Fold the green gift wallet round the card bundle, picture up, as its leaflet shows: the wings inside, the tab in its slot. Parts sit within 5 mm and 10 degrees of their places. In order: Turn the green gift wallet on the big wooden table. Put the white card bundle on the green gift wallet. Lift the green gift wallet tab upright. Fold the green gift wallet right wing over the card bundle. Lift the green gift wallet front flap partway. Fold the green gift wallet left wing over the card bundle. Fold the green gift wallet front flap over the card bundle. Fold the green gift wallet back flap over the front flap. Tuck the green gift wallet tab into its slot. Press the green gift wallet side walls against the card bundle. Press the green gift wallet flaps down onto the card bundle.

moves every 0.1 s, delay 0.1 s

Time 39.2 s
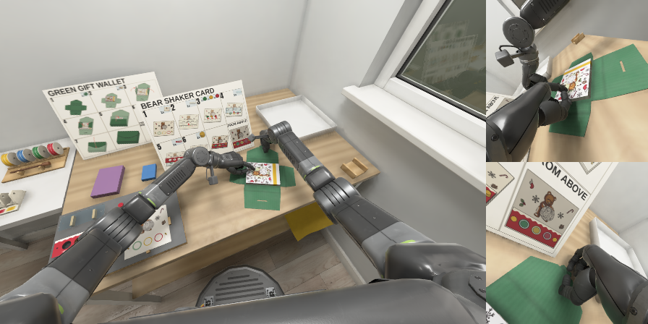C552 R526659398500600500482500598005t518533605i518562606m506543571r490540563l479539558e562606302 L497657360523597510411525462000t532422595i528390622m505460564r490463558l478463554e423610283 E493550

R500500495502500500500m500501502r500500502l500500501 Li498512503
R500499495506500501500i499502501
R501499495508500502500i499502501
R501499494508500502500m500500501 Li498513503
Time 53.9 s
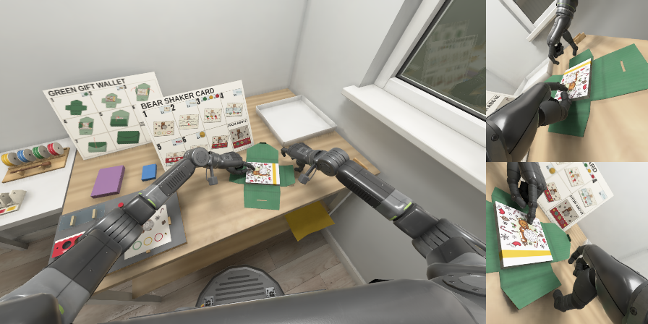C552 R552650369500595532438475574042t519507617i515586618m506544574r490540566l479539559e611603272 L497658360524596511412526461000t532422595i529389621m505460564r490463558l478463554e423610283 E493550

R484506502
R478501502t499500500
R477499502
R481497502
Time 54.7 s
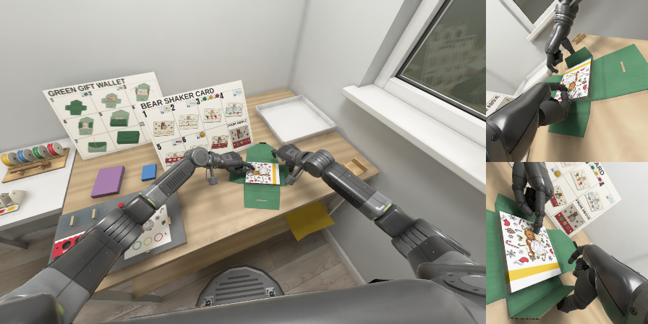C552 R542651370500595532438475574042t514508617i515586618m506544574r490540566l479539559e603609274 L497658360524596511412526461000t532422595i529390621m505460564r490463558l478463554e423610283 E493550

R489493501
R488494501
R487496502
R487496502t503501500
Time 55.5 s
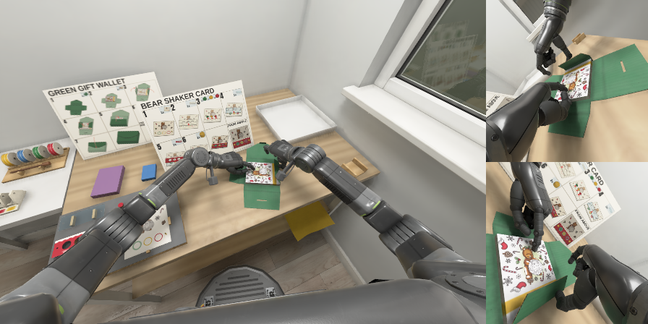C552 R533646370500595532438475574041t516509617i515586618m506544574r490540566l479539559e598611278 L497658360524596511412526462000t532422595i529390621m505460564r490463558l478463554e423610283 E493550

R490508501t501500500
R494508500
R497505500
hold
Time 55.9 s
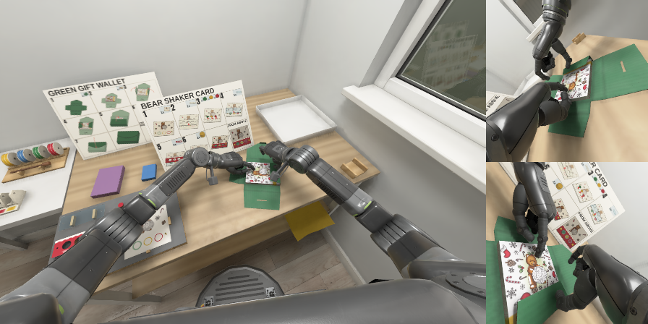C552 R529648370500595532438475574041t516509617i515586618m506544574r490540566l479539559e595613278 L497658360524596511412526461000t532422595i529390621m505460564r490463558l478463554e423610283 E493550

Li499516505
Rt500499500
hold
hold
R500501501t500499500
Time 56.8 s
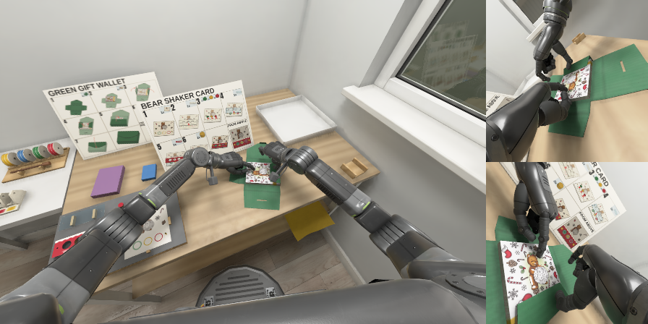C552 R528649371500595532438475574042t516508617i515586618m506544574r490540566l479539559e595613278 L497658360524596511412526462000t532422595i529390621m505460564r490463558l478463554e423610283 E493550

Li499517504
hold
hold
hold
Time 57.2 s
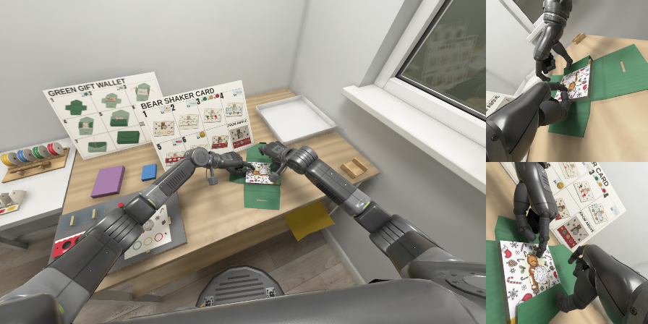C552 R528649371500595532438475574042t515508617i515586618m506544574r490540566l479539559e594613278 L497658360524596511412526461000t532422595i529390621m505460564r490463558l478463554e423610283 E493550

hold
R504490500
R509480499
R516471495500501501500t500500501
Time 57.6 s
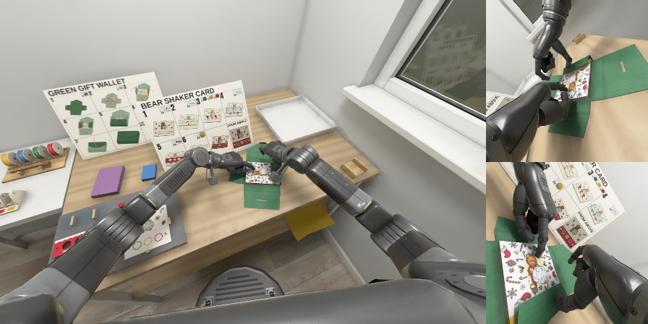C552 R530646370500595532438475574042t515508617i515586618m506544574r490540566l479539559e595613278 L497658360524596511412527461000t532422595i529390621m505460564r490463558l478463554e423610283 E493550

R517471487499502502500
R507481471498504503500t500501500 L497513497
R493494456497506504500
R484503447496508505500e502515469 Li498516505
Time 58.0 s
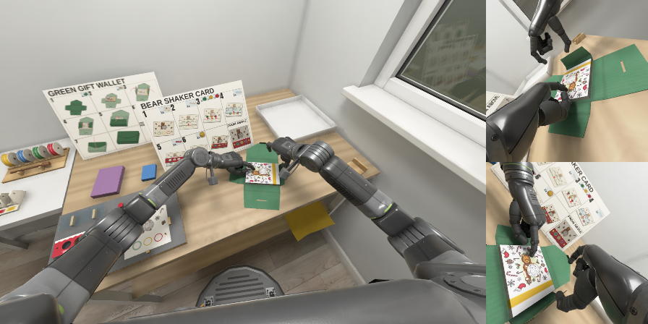C552 R533637362498595531442474577042t515508618i515586618m506544574r490540566l479539559e602609275 L497658360524596511412527462000t532422595i529390621m505460564r490463558l478463554e423610283 E493550

R482503447496508506500
R483503447496508506500
R483504447496508506500
R485506452496508505500 Li499517505
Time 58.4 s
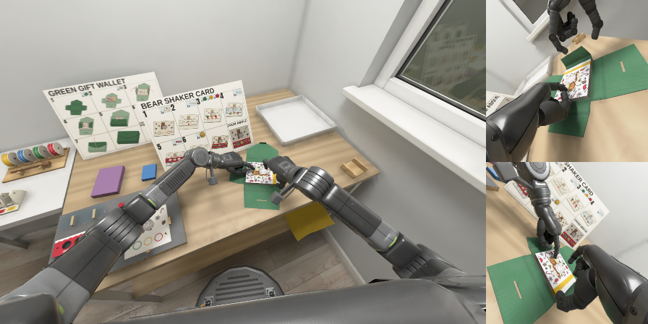C552 R527638340494596527453473584041t515508617i515586618m506544574r490540566l479539559e602616262 L497658360524596511412526462000t532422595i528390621m505460564r490463558l478463554e423610283 E493550

R486511458497507504500
R491520472498504503500
R495527487
R499530498
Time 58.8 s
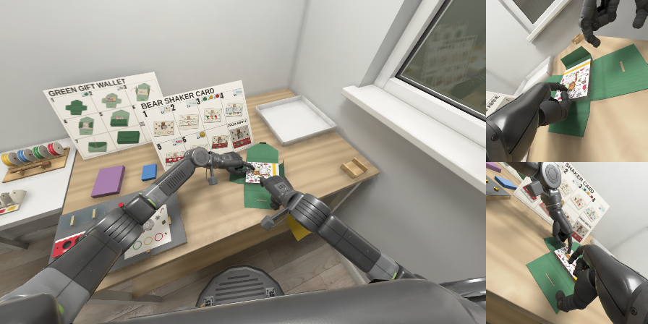C552 R522644325490596525462474589041t515508617i515586618m506544574r490540566l479539559e598622248 L497658361524596511412526462000t532422595i528389621m505460564r490463558l478463554e423610284 E493550

R499527501499500500500
R500521502
R500514503
R500507506
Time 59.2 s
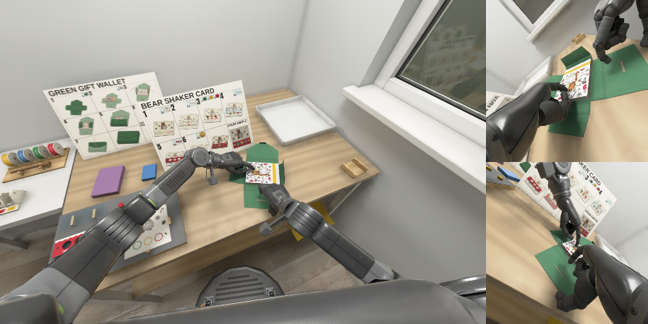C552 R522654325490597524462474589041t515508617i515586618m506544574r490540566l479539559e597623243 L497658360524596511412526462000t532422595i529390621m505460564r490463558l478463554e423610283 E493550

R501504509 Li499517504
R501504511
R501504511 Li500518504
R501504508
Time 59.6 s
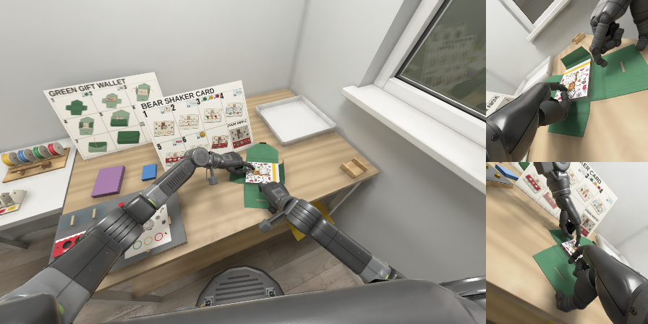C552 R522654328490597523462475589042t515508617i515586618m506544574r490540566l479539559e596623245 L497658361524596511412526461000t532422595i528390621m505460564r490463558l478463554e423610284 E493550

R501504506t499501500
R501500505
R501496505
R501490506t498503500 Li500518505
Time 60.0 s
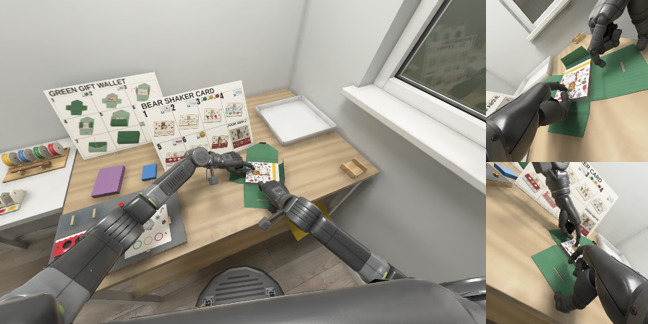C552 R522654328490597522462476589044t517506618i515586618m506544574r490540566l479539559e596623246 L497658361524596511412526461000t532422595i529390621m505460564r490463558l478463554e423610284 E493550

R501484506
R501481507t497505499
R501482509t496506499e503497512
R501483512t496507498e503497515
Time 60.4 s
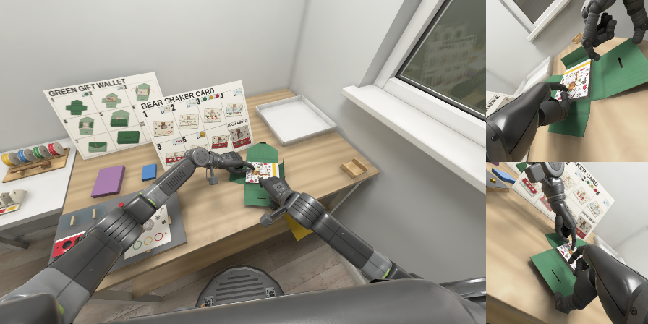C552 R522648329490597523462475589045t517505618i515586618m506544574r490540566l479539559e597623248 L497658361524596511412526461000t532422595i529390621m505460564r490463558l478463554e423610284 E493550

R501484514e502497515
R501485515t495508498e500497514
R501486516e500497513
R501492513t496508498e500498509
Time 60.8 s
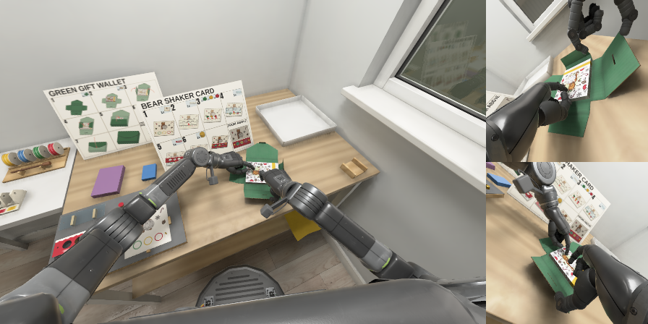C551 R522642333490597523462475589043t516507617i515586618m506544574r490540566l479539559e597621254 L497658361524597511412526461000t532422595i529390621m505460564r490463558l478463554e423610284 E493550

hold
hold
Rt499501500 Li499519505
hold
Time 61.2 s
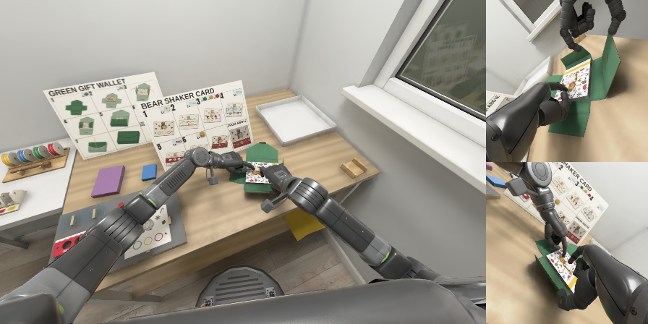C552 R522640335490597523462475589037t513512616i515586618m506544574r490540566l479539559e597621256 L497658361524596511412526461000t532422595i529390621m505460564r490463558l478463554e423610284 E493550

R501496503t500500501
R504487505501498500500t500500501
R507483512500496500500t500500501
R509489521499494499500t500499501
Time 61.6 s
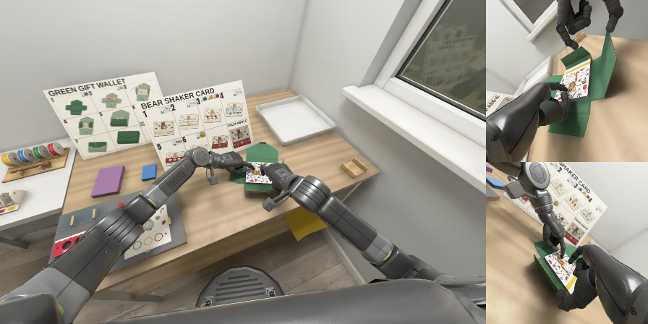C552 R523637336490597524461474588039t514511617i515586618m506544574r490540566l479539559e598620257 L497658361524596511412526461000t532422595i529390621m505460564r490463558l478463554e423610283 E493550

R510497528499493499500t501498501 L497508497
R510499531499493500500 L498500498
R510499531499493500500 L498492499
R509499530499493500500t501499500 L498485499
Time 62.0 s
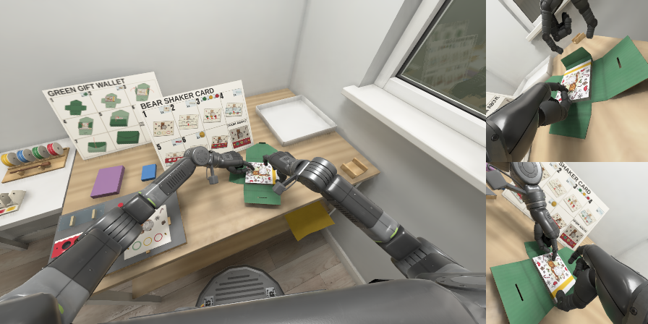C552 R527635346488597521452476585041t514509618i515586618m506544574r490540566l479539559e602614265 L497656360523597510411525461000t532422595i529396623m505460564r490463558l478463554e422610283 E493550

R509499529499493499500 L502485497500497502500i499509502
R508499529500493499500 L510489493502491500500i500497500
R509499529500493499500 L518496489503486498500i501486497
R509499529499493499500 L522500487504483496500i501484496
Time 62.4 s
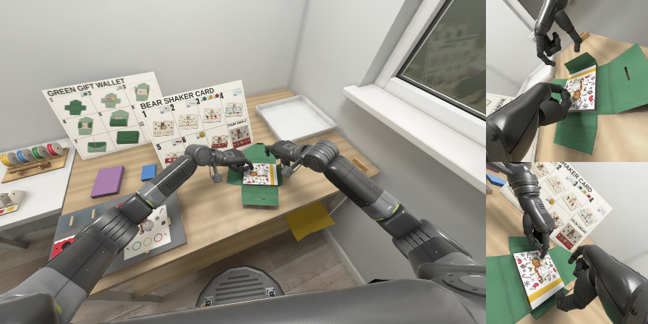C552 R531636358488598518444478580041t515509618i515586618m506544574r490540566l479539559e604609273 L499652358520597512414524455000t532422595i528405626m505460564r490463558l478463554e421609283 E493550

R503499527498491498500t500504492i500495492 L524501486504482496500
R490501521497487496500 L525502486504482496500i500495498
R477502512496485493500t500503496i500498499 L524502487505482495500i500498499
R466503503495484491500t500507499i500494499m500500498r500500499l500500499 L524504486505482495500
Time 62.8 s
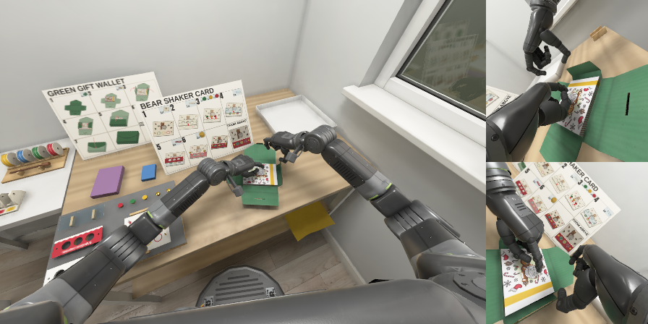C552 R531636368489599513431483571035t515512611i515581611m506544574r490540566l479539559e601604283 L509653353521595522429531437000t532422595i529391622m505460564r490463558l478463554e425618274 E493550

R460503496494484490500t500501499i500499499m500499500r499500500l500499500 L523503486505481496500
R459504494495484489500m500500501r500500501 L523503487505481496500
R459504494495484489500m500500501r500500501 L521505488504483496500e544516464
R459505494494484490500l501500500 L519508489504485497500e535509472
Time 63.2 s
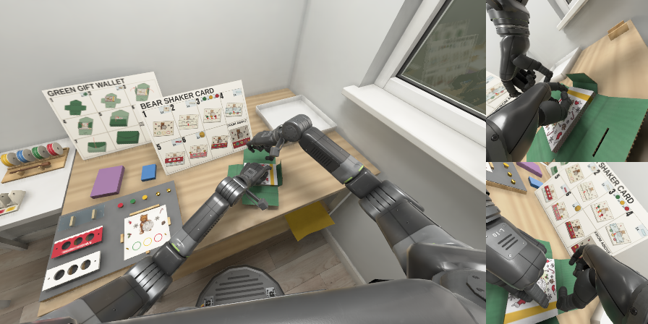C552 R516638367502600504416499554032t515514610i515579611m506543575r490540566l478539559e589602296 L519654349521592534450540423000t532422595i529390622m505460564r490463558l478463554e441629259 E493550

R459504494494484490500 L513510492503489498500e521504484
R459504494494484490500 L507513495e506501495
R460506494495484490500 L500513499e496500503
R460509494495485490500 L498512500e494499505
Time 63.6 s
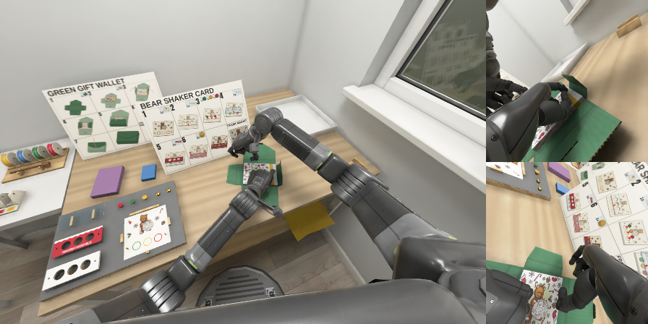C552 R500640365516599497407516533033t515514610i515580611m506544574r490540566l479539559e572598306 L524659346519590539461543419000t532422595i529390622m505460564r490463558l478463554e450631251 E493550

R469516495496488492500 L499509499e495499505
R482524497498493496500 L499512499t500502502e495499504
R494530498499497499500 L499513499e497499503
R500529499 Le499500502
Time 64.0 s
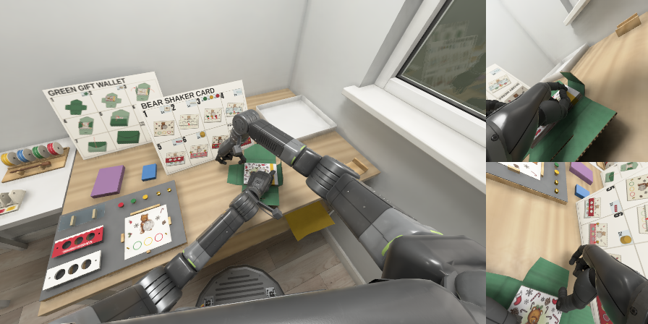C552 R490648364526597495405526518033t515514610i515580611m506544574r490540566l479539559e557595311 L524661347520589540461545419000t532418590i529388621m505460564r490463558l478463554e449631254 E493550

R502524500 Li500503501
R503518501 Lt501506506
R502510501 Lt501506507i500505501
R502505501 Lt501507508i500505502
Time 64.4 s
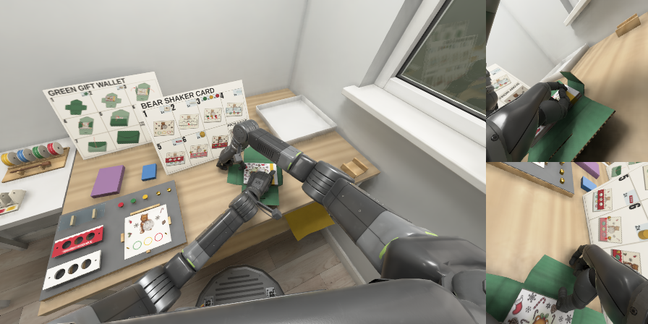C552 R490657364525597495405526517033t515514610i516579610m506544574r490540566l479539559e554598309 L524661347521589540462545420000t532417588i529387620m505460564r490463558l478463554e448631254 E493550

R502504500i500502501 Lt501508509i499506502
Li499505502
Ri499503502 Lt501509510i499506502
Lt501510511i499506502
Ri499504503 Lt501511511i500507503
Lt501511512
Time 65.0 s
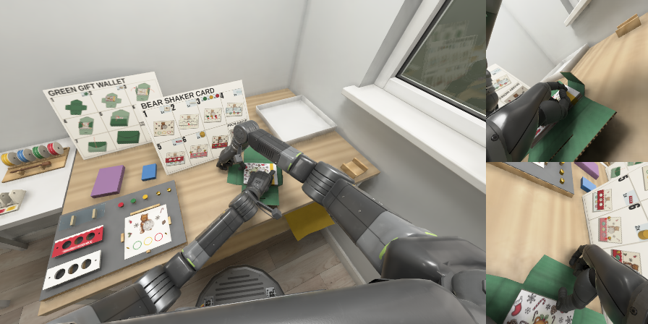C552 R490657364524597496405525517032t515514610i516578609m506544574r490540566l479539559e554598309 L524661347521589540462545420000t532418590i529389621m505460564r490463558l478463554e448630254 E493550

R506504499i499505503 Lt502512512
R509504497500499498500i499505502 Lt502512512i499506502
R511504496i499505502 Lt502513512
R511505495 Lt501513513
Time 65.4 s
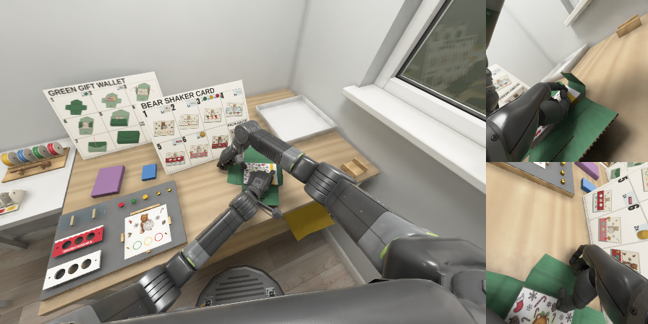C552 R491656364525597497405525517034t515514610i515582610m506544574r490540566l479539559e556598309 L524660347521589540462545420000t533420591i529391622m505460564r490463558l478463554e448630255 E493550

R509506496i500501502
R506505498i500500502 Lt501513513i499504501
R505502499i500499502
R505497499i500498502 Lt502514513
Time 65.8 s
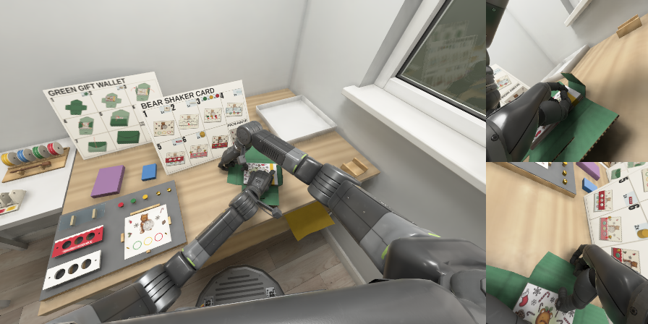C552 R493656363524597497405525517035t515514610i515584611m506544574r490540566l479539559e558599308 L524660348521589540462545420000t532421593i529392622m505460564r490463558l478463554e448630255 E493550

R506491499i500497501 Li499503501
R507486500i501495500
R510484500i501493499 Lt502515513i500502501
R513486500i501491499
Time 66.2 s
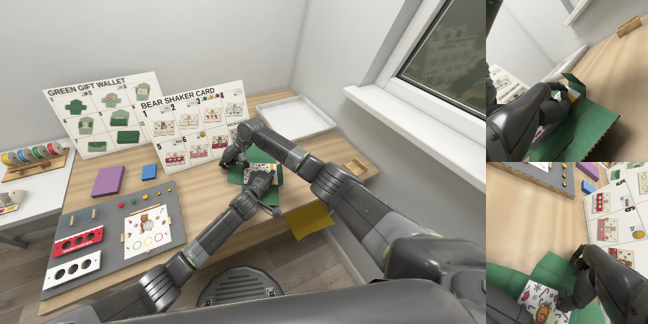C552 R494652362525597496405526516037t515514610i514587612m506544574r490540566l479539559e560598308 L525660347521589540462545419000t533421593i529392622m505460564r490463558l478463554e448630254 E493550

R511492500i501490498 Li500501501
Ri502489498 Lt501515514
R505501499499500499500i502490498 Li499501500
Ri501492499
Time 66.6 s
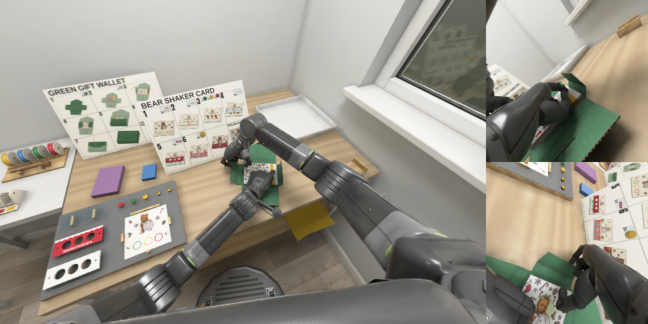C552 R496649362525597496405525516034t515514610i515581610m506544574r490540566l479539559e562597309 L525660347521589540462545419000t533421594i529392622m505460564r490463558l478463554e448630255 E493550

Lt501515514i499500500
R504503500
Ri500498501
Ri500499501 Li500500499
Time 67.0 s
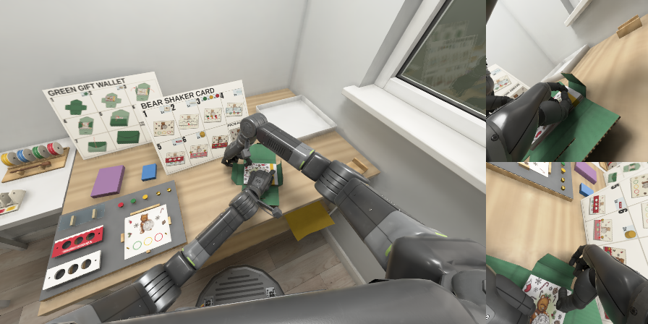C552 R496648362525597496405525516031t515514610i516576609m506544574r490540566l479539559e562597309 L525660348521589540462545419000t533421595i528391622m505460564r490463558l478463554e448630255 E493550

R505502500i500500502 Lt501515513i500499499
R507501500
R506497503t500495507i500506511 Lt501515512
R502492510499500497500t500492512i500511517
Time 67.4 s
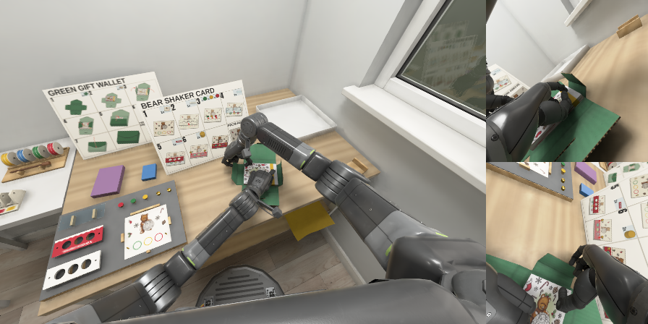C552 R497648362525597496405525516032t515513610i516578610m506544574r490540566l479539559e563597309 L525660348521589540462545419000t533422595i528391621m505460564r490463558l478463554e448630255 E493550

R496493515t500489513i500512515
R486496515500500497500t501493508i500508505 Lt501515512
R487506510t501496503i500503500
R493514505t500498501
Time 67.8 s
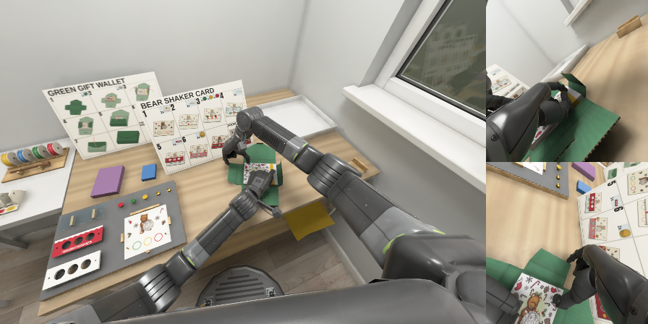C552 R494646367529596495406529516051t516502624i516592627m506544574r490540566l479539559e557593311 L524660347521589540462545419000t532422593i528391621m505460564r490463558l478463554e448630255 E493550

R504516501 Lt501514512
R514509500
R520501500 Lt501514512
R522499499
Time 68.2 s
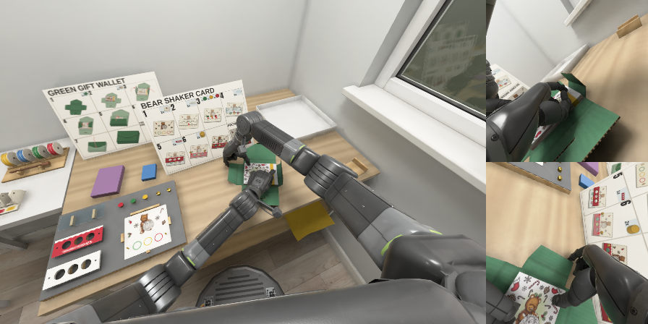C552 R497651368529596496406529516053t515501625i515593626m506544574r490540566l479539559e555594311 L525660347521589540462545419000t532421593i528391621m505460564r490463558l478463554e448630255 E493550

R519498499 Lt501514512
R515494499 Lt501513512
R511491500t500497500i500502500 Lt501513512
R510491501i499503500
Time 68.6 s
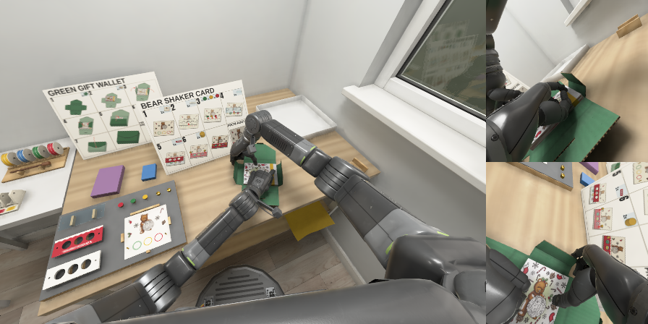C552 R503649367529596496406529516053t515500625i515594626m506544574r490540566l479539559e562595310 L524660347521589540462545419000t532421592i528390621m505460564r490463558l478463554e448630255 E493550

R511492501t500495500i499505499 Lt501513511
R511492502
R513493502t500496500i499503500 Lt501512511
R513494502 Lt501513513
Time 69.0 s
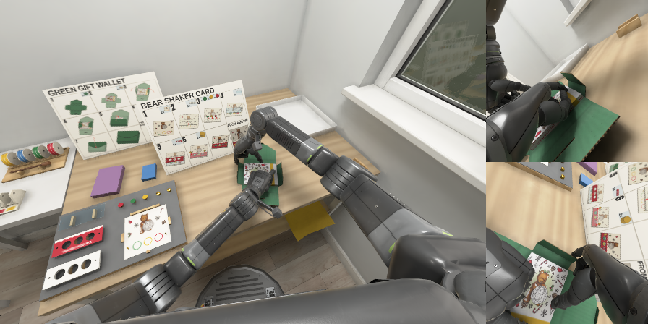C552 R508646368529596496406529516063t515495625i515602624m506544574r490540566l479539559e566595310 L524660347521589540462545419000t532421591i528390621m505460564r490463558l478463554e448630255 E493550

R513496501t500497500i499501500
R513498501 Li501500501
R513498501t500496499i500501500
R512497501
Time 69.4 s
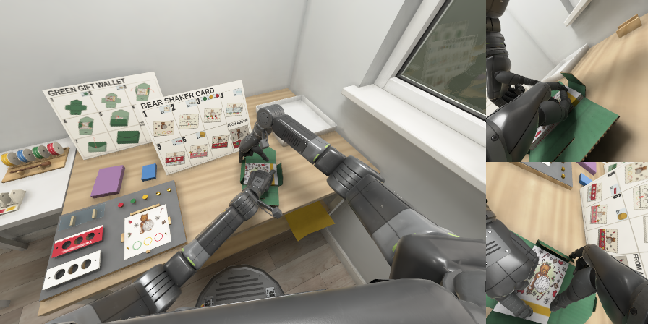C552 R513644368529596496406529516068t515491624i515606624m506544574r490540566l479539559e570594310 L524660347521589540462545419000t532421591i529390621m505460564r490463558l478463554e448630255 E493550

R509494502t500497499i500500499 Lt501512512i500501500
R505490502e505493503
R506492501
R509499501
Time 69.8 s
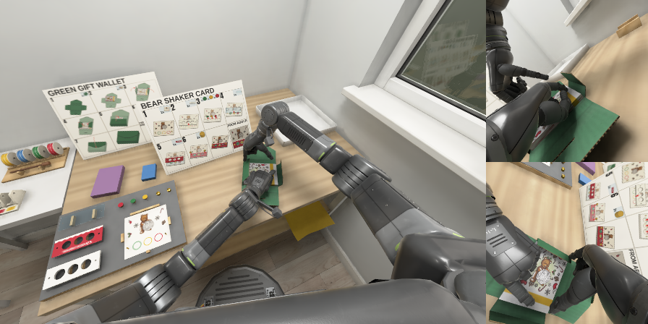C552 R516641368529596496406529516070t515488623i515603624m506544574r490540566l479539559e572593309 L524660347521589540462545419000t532421592i529390621m505460564r490463558l478463554e448630255 E493550

R509507500i500504499
R506510500i500505498 Lt501511512i499500500
R503509500
R501505500
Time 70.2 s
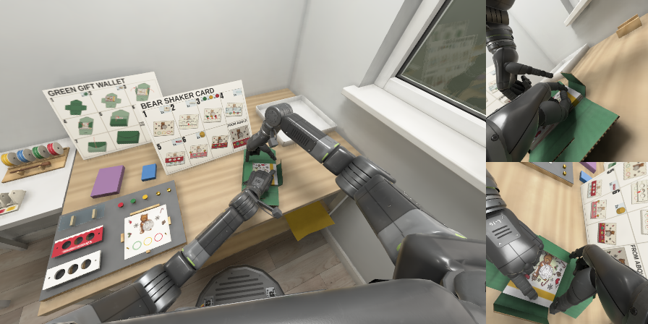C552 R519644368529596495406529516072t515488623i515606623m506544574r490540566l479539559e575593309 L524660347521589540462545419000t532421592i529390621m505460564r490463558l478463554e448630255 E493550

hold
Lt501510510i500501500
hold
Ri501500500
Ri501499500 Lt502511510
Ri501498501 Li501501500
Ri500497501
Ri500495502 Ll501499501
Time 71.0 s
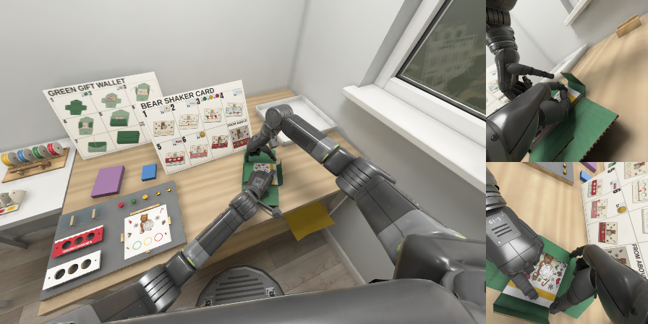C552 R519644368528596496406529516072t515488623i515607623m506544574r490540566l479539559e575594309 L524660347521589540462545419000t532420591i529390621m505460564r490463558l478463554e448630255 E493550

Ri500494502 Li500502501
Ri501493502
Ri501493502 Li500503501
Ri501493502 Li500502501
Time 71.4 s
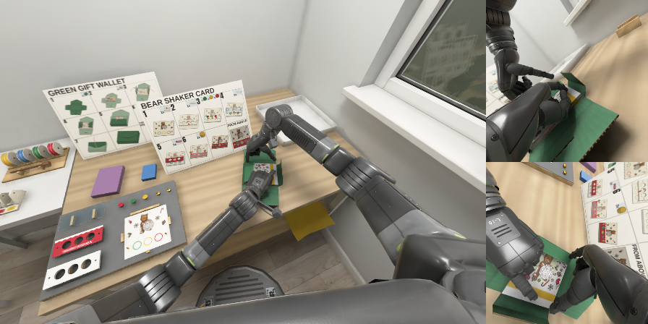C552 R519644368528596496406529516071t515488623i515604624m506544574r490540566l479539559e575594309 L524660347521589540461545419000t532420591i529390621m505460564r490463559l479462555e448630255 E493550

R502502500i501492502
Ri501492502 Ll499501500
Ri501491502
Ri501491502 Li499501501l499501499
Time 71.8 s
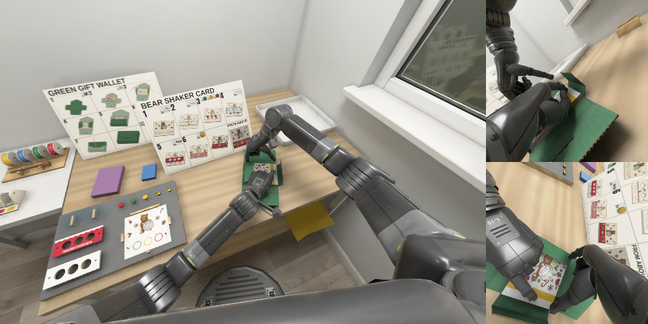C552 R519644368528596496405528516070t515488623i515602624m506544574r490540566l479539559e575594308 L524660347521589540461545419000t532420591i529390621m505460564r490463559l479462555e448630255 E493550

Ri501490502
hold
Lt501511511
Ri500491502 Li500501500
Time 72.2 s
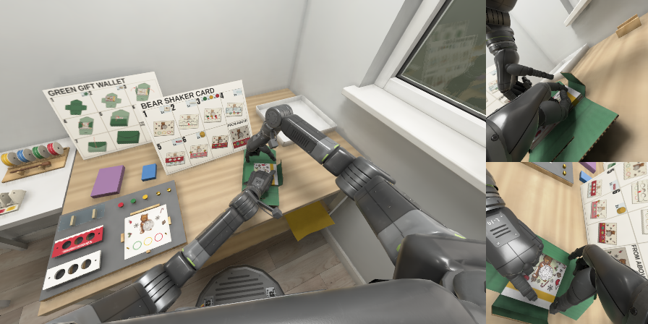C552 R519644368528596496405528516069t515488623i516600625m506544574r490540566l479539559e575594308 L524660347521589540461545419000t532420591i529390622m505460564r490463558l478463554e448630255 E493550

Li500500499
Ll501499500
Li500501500
Li500502501
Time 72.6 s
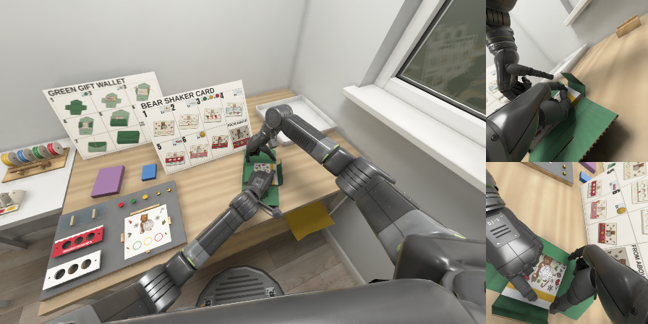C552 R519644368528596496405528516068t515488623i515599625m506544574r490540566l479539559e575594308 L524660347521589540461545419000t532420591i529390621m505460564r490463558l479462554e448630255 E493550

hold
Ll500500501
hold
Ri501492502
Ll499501500
Lt502511512
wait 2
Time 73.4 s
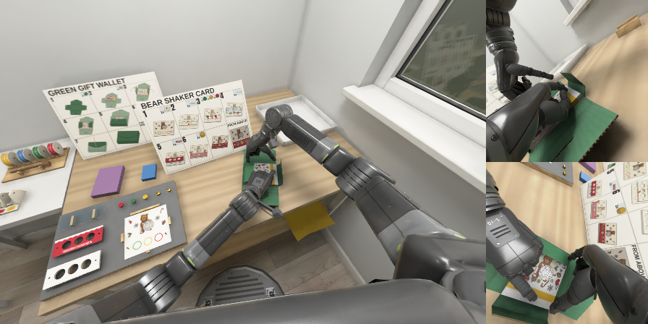C552 R519644368528596496405528516068t515488623i516599626m506544574r490540566l479539559e575594308 L525660347521589540461545419000t532420592i529390621m505460564r490463558l478463554e448630255 E493550

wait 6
Lt502512511
R504502500 Ll501500500
R508503500
R508504500
R504506500
R499507500i500490502
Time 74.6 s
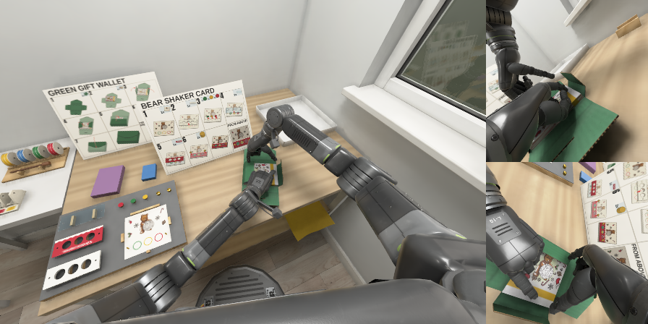C552 R520644368528596496405528516069t515488623i516601625m506544574r490540566l479539559e576594308 L525660347521589540461545419000t532420591i529390621m505460564r490463558l479463554e448630255 E493550

R496507500 Ll499500500
R497507500
Ri500495501
hold
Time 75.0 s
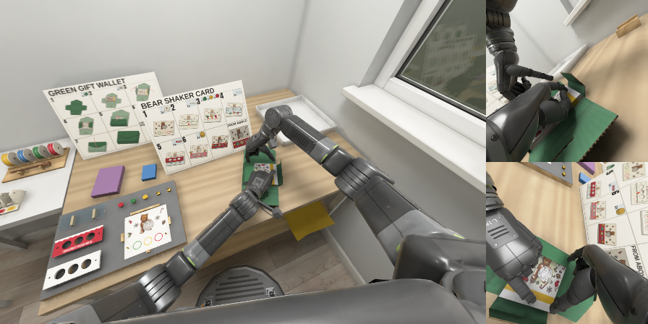C552 R518645369527596496405527516066t515488623i516595626m506544574r490540566l479539559e574594309 L524660348521589540461545419000t532420591i529390621m505460564r490463558l478463554e448630255 E493550

R502507500i500498500
Ri500499500
hold
Ri500500501 Li499501501
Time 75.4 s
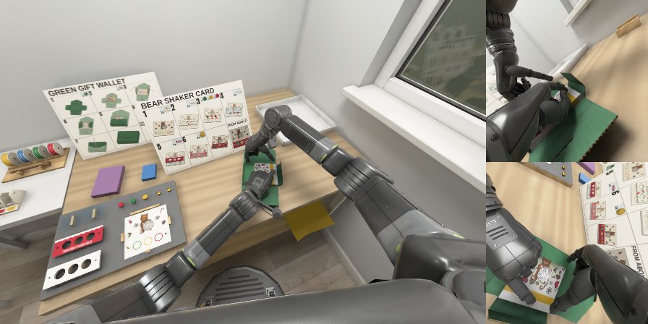C552 R517645369527596496405527516066t515488623i515594626m506544574r490540566l479539559e574594309 L524660348521589540462545419000t532420591i529390621m505460564r490463558l478462554e448630255 E493550

Ri500501500
hold
Ri500502499
Ri500506498 Li500501500
